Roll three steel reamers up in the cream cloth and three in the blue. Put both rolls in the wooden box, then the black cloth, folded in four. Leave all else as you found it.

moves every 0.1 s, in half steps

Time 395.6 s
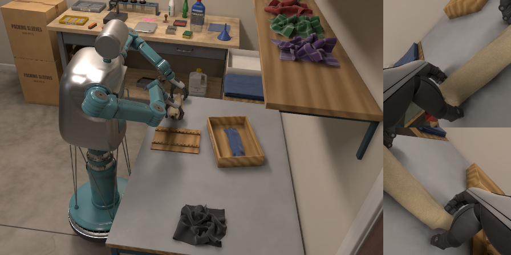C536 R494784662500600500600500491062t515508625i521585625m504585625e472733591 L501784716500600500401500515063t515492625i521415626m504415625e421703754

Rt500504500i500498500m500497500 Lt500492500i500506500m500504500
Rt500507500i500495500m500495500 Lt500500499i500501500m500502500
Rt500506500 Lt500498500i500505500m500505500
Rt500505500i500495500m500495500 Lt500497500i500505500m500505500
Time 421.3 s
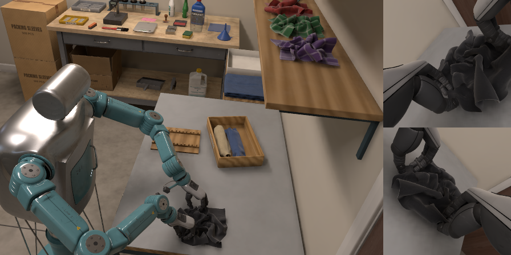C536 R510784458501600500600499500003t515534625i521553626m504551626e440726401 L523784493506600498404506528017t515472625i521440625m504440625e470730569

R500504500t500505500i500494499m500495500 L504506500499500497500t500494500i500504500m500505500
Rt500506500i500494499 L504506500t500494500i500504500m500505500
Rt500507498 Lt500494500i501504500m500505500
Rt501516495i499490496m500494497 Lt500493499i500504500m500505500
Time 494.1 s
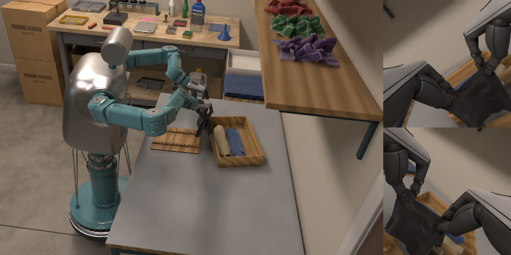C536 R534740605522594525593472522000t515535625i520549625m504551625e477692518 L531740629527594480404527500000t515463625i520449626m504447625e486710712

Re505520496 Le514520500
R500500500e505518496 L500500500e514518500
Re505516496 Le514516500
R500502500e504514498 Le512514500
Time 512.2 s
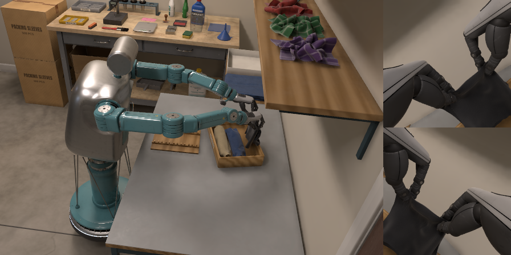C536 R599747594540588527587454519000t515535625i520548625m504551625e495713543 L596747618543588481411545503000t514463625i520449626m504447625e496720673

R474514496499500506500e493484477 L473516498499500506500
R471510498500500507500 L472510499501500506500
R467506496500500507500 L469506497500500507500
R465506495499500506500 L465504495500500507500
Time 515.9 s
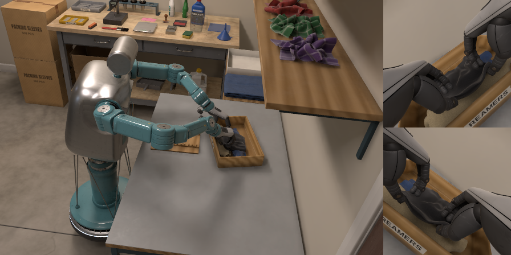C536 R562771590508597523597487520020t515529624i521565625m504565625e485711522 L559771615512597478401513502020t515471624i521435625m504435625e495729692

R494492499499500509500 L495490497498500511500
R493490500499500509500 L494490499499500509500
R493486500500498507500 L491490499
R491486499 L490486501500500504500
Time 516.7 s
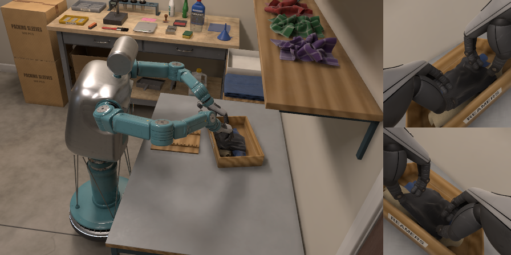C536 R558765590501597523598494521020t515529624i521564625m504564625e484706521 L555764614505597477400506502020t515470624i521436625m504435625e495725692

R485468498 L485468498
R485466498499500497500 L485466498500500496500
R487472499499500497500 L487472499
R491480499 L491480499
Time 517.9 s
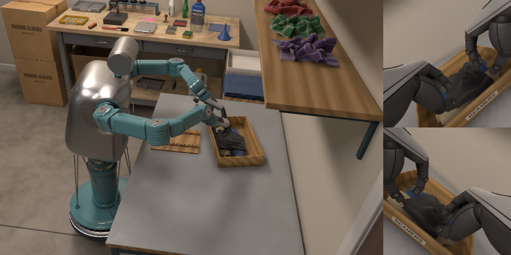C536 R553755588504597523598491520026t515526624i521568625m504568625e481702517 L551755615508597478400509502027t515474624i521433625m504432625e495720694

R477470481496504495500t500484500i500516500m500516500 L477470530505498496500t500516500i500484500m500484500
R470464477494506494500t500482500i500517500m500517500 L470462540506498494500t500517500i500483500m500483500
R466462474494506494500t500482500i500517500m500517500e469476474 L468462548506498494500t500518500i500483500m500483500e494486525
R465466473494506494500t500482500i500517500m500517500 L467468550508498495500t500518500i500483500m500483500e486476545
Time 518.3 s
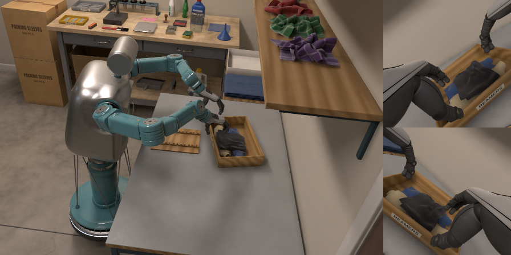C536 R547748583510598519598487516070t515504624i521590626m504590625e475699512 L545748624513598482401513501070t515495624i521410626m504410625e494717701

R465474473493506496500t500485500i500517499m500517500 L465476549508500495500t500517500i500483499m500483500
R464482475493508496500t500486499i500513499m500514500 L464480551509500496500t500514499i500487499m500486500
R461484476491508495500 L462484554509500496500
R459484475491508495500 L459486559509498496500
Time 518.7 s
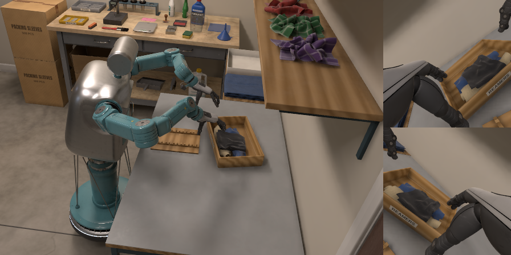C536 R539744578515598513598483512096t515488623i521604625m504606625e469697507 L537744635517598488401517502096t515512623i521396625m504394625e490713711

R456486475490508496500 L457486562509498496500
R456488475490508496500 L458486561511500497500
R458488476490508496500e474492484 L459488559510500499500
R461488476492508497500e475490487 L461490556508500498500
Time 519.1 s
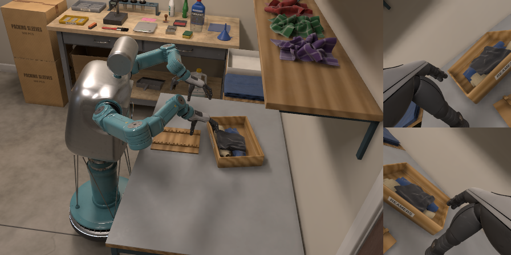C536 R530741572519598506598481507096t515488623i521604625m504606625e463696503 L528741648519598495402519502096t515512623i521396625m504394625e484712722

R465492481492506497500e478494486 L465490549507500497500
R470494484494506499500e483498489 L470492540507500497500
R480496487496504500500e487494494 L479496530506500499500
R486496492496502500500e492494497 L487498520
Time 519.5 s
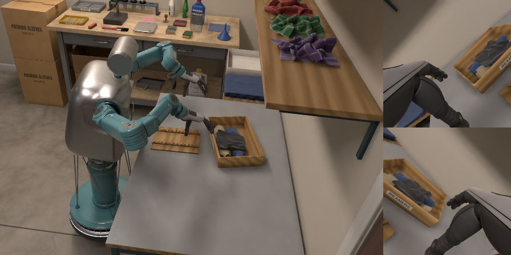C536 R525740569521598501598479504096t515488623i521604625m504606625e459695500 L522740657521598498402521503096t515512623i521396625m504394625e478711730

R493498496498502499500 L494498510502500501500
hold
hold
hold
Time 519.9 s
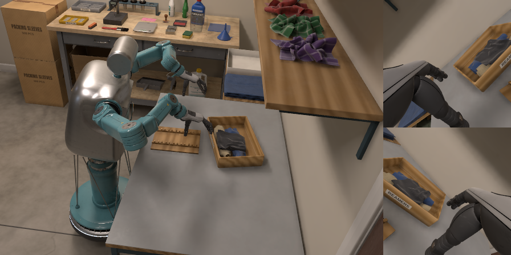C536 R524740568521598501598479504096t515488623i521604625m504606625e459695500 L522740657521598499402521503096t515512623i521396625m504394625e477710731

hold
hold
hold
hold
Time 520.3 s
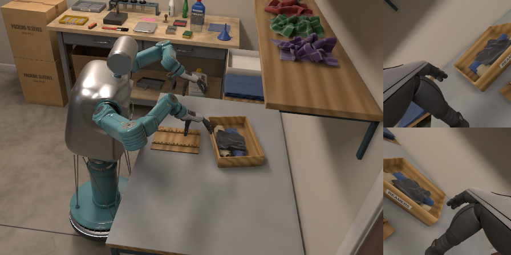C536 R524740568521598501598479504096t515488623i521604625m504606625e459695500 L522740657521598499402521503096t515512623i521396625m504394625e477710731

hold
hold
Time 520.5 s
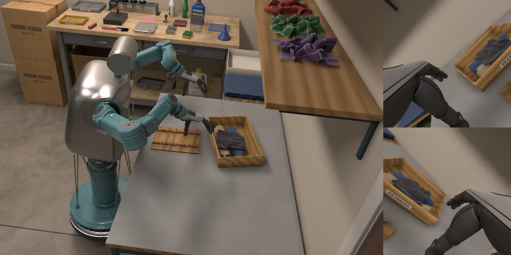C536 R524740568521598501598479504096t515488623i521604625m504606625e459695500 L522740657521598499402521503096t515512623i521396625m504394625e477710731

hold
hold
hold
hold
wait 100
done
